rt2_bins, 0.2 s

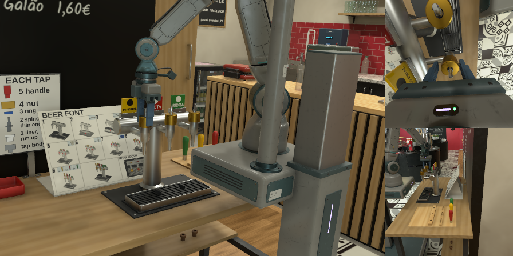R 299 307 288, 0 1 -100, -99 11 0, 51. Base. Camera -741 994 581, 74 -63 -24, -64 -77 6

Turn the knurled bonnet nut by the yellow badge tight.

0 128 128 128 128 128 208 132 128 128 128
